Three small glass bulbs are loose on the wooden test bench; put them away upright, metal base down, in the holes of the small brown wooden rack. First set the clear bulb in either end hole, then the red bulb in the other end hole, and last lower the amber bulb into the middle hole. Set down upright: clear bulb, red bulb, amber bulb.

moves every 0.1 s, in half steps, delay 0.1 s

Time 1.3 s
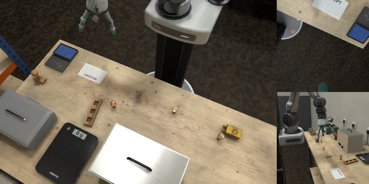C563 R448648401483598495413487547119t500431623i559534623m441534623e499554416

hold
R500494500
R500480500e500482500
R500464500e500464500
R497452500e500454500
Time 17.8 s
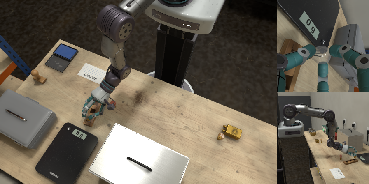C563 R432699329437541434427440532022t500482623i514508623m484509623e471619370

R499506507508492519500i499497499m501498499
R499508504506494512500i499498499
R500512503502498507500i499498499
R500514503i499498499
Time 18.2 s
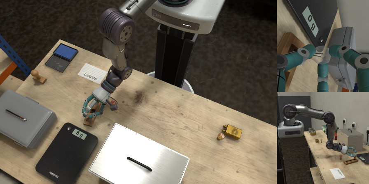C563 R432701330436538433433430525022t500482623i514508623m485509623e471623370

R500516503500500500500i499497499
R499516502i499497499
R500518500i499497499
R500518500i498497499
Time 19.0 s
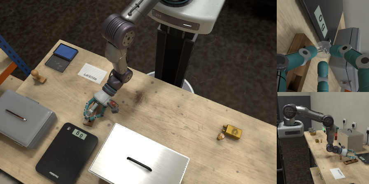C563 R432707330436537433433430525018t500485622i513507622m486508622e472628371

R500498503t500502501i498499501m502499501
Rt500503501m502499501
Rm502499501
R503498502t500504500i497498500m504498500
Rt500505500i496498500m504498500
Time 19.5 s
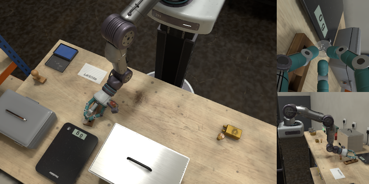C563 R432707330436537433433430525013t500487623i511506623m488507623e472628371

Rt500505500m504498500
R499500502t500505500i496498500m504498500
Rt500505500i496498500m504498500
Rt500505500i496498500m504498500
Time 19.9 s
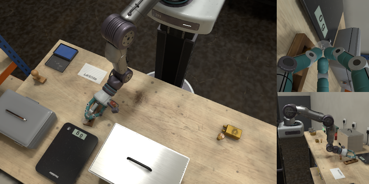C563 R432707330436537433433430525003t500493623i507504623m492504623e472628371

Ri496498500m504497500
Rt500503498i497498498m504498498
Rt500504498i495497497m505497497
Rt500505498m505497497
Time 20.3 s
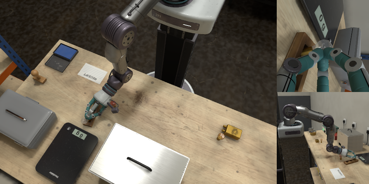C563 R432707330436537433433430525000t500494624i506503624m494503624e472628371

R502490504502500494500t500501499i498499499m501499499
R504480505507502488500t500489500i509505500m491505500
R502476504510504480500t500483499i518510500m482510500
R502478501515506471500t500479500i519511500m481511500
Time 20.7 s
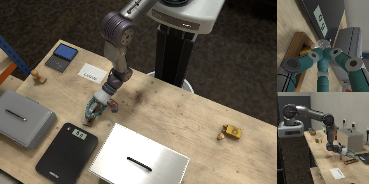C563 R433704330438543435429433523006t500490624i508505623m492505623e471621370

R500480500517506468500t500484500
R500482500519508466500t500490500
R498482499519508466500
R498484496520510468500
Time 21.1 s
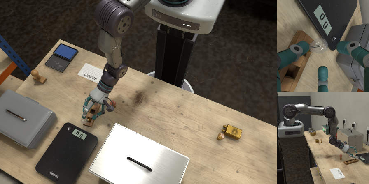C563 R433701330447564444417448520044t500471624i525514624m475514623e470607369

R498484493520510468500
R498486493520510468500
R498486493522510469500
R496486495522510469500
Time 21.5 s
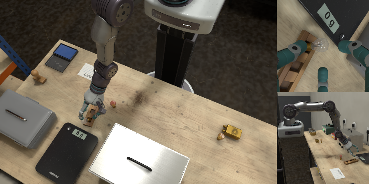C563 R433699329460581458408466520046t500470623i525515624m474515623e471599369

R496486495522512472500
R498484493521510473500
R499488494516508479500
R500490497511506486500
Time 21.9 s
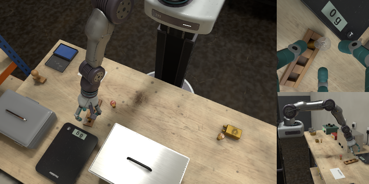C563 R432696327475593473405481523046t500470623i525515624m474515623e472598369

R498494499507504491500
R499494502505502494500
hold
hold
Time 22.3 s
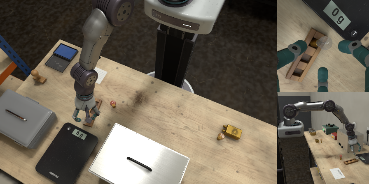C563 R432695327480596478404486525046t500470623i525515624m474515623e472599369

hold
R492520504500502500500t500502499i497498499m503499499
R484540505500504500500t500504499i496497499m504498499
R480550502t500503499i497498499
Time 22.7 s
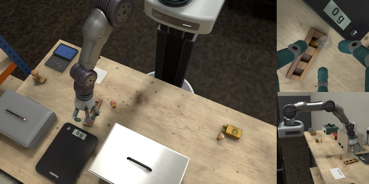C563 R431698327480596479404486526044t500471623i524514623m475514623e471604369

R484546501500502500500i497498499m503498499
R490536500t500501500i498499500m502499500
R494524498t500500501i501501501m499500501
R496516499i502501501
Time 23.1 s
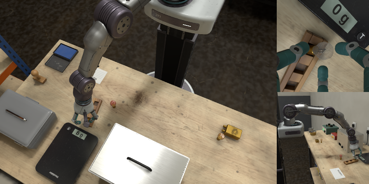C563 R428706327480596479405486527037t500473622i521512622m478512622e470614370

R496512499
R497508500
hold
hold
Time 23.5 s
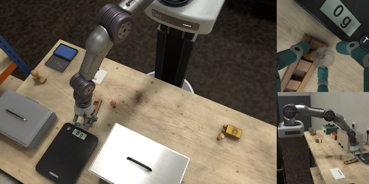C563 R428709326480596479405486527040t500473623i523513623m477513623e470618370

hold
Rt500506500i496497500m505497500
hold
Rt500506500
Rt500506500i495497500m505497500
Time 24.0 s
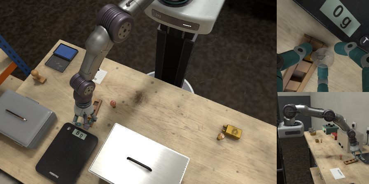C563 R428709326480596479405486527030t500479623i519511623m481511623e470618370

Rt500506500i495497500m505497500
Rt500506500m505497500
Ri495497500
Rt500503498i496498498m505497497
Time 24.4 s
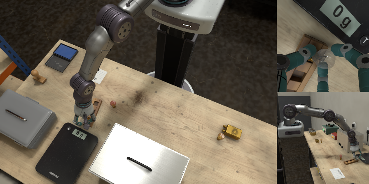C563 R428709326480596479405486527023t500483624i516509624m484509624e470618370

Rt500503498m505497497
hold
R499492502i499499499
R500482500
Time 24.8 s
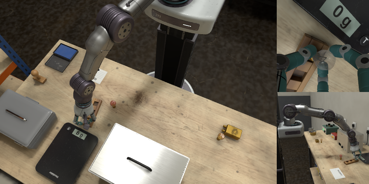C563 R428708326480596479405486527021t500483623i515508623m485509623e470617370

R498476499498500503500
R499478502491498508500
R501482506486498515500
R505486509480498520500
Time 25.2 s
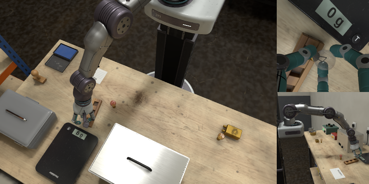C563 R427704326475593474405482527021t500483623i515509623m485509623e470610370

R508490509476496524500
R510492510474496528500
R509492512474496528500
R509492512474496528500
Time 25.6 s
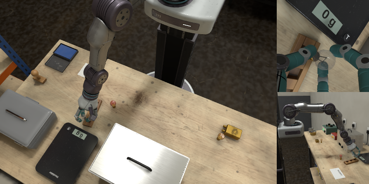C563 R429702327459581458409470529021t500483623i515509623m485509623e470604370

R507494511478496526500
R507494511480498522500
R505494509482498519500
R505496506487498513500
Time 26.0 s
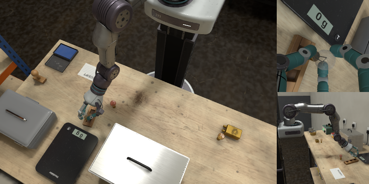C563 R430701328448566446415459532021t500483623i515509623m485509623e470607370

R504496505491500508500
R502496504494500505500
R502498504m503497499
Rm503497499
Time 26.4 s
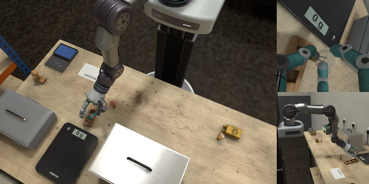C563 R431700329445562443416457534021t500483623i515509623m485509623e470609369

Rm503497499
Rm504496498
Rm504496498
R499502502504498501500i499500500m504496498
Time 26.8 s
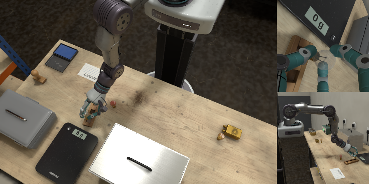C563 R431700329445562443416457534021t500483623i515509623m484509623e470609369

R497506500510494500500m504496498
R498510499510494500500m503496498
R498514499508496499500m503496499
R499518502506498499500m503496499
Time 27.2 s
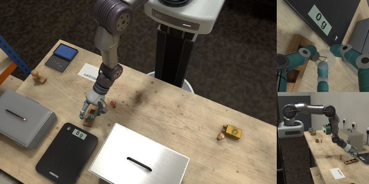C563 R431703328447565445415455528021t500483623i515509623m485509623e470610369

R499520502m503496499
R500522503m504496498
R500520500m504496498
R498514499m504496498
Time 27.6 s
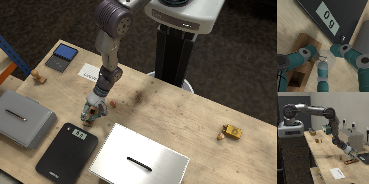C563 R430707328448566446415455527021t500483623i515509623m485509624e470614370

R500510500m503496498
Rm503496498
Rm503496498
R500498503500500500500m503496498
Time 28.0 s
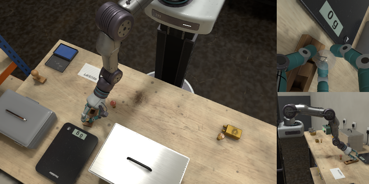C563 R430709328448566446415455527021t500483623i515509623m485509623e470615370

Rm503496499
Rm503496499
Rt500502499m502498499
Rt500499500i501500500m500500499
Rt500498500i502501500m498501500
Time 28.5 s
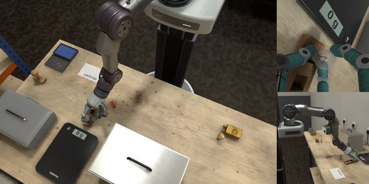C563 R430709328448566446415455527022t500483623i515509623m484509624e470615370

Rt500496500i504502500m496502500
Rt500489500i509505500m491505500
Rt500486500i511506500m489506500
Rt500489500
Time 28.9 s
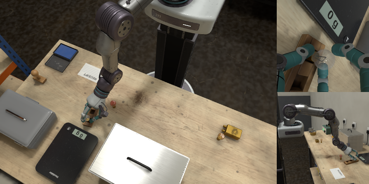C563 R430709328448566446415455527034t500476623i520512623m479512623e470615370

Rm495503500
Rt500494500
hold
R504498505t500494501
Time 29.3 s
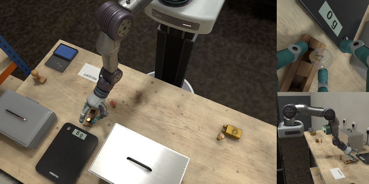C563 R430708328448566446415455527048t500471622i527516623m473516624e470615370

R509490512
R515480519t500497501
R522470527t500501500
R533460533t500503500
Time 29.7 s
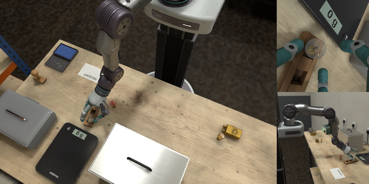C563 R433706331448566446415455527052t500466623i527516623m472516624e470610369

R543450539498500499500
R558448543494500498500
R571454545492500497500
R583468547492500494500
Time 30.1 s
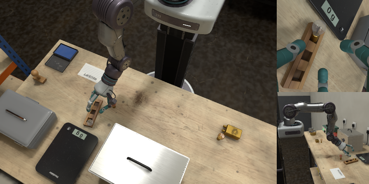C563 R443696338448565444415457528050t500468623i527516623m472516624e472600368

R589488549491498493500
R586508546492498494500
R574524542494496495500
R555528530495496496500
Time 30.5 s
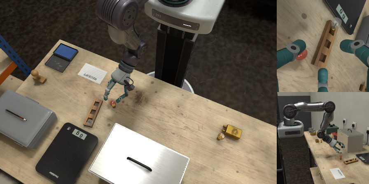C563 R461694347452564440412462529050t500468623i527516623m472516624e476606365

R535524520
R519516512498498499500
R508506506
hold
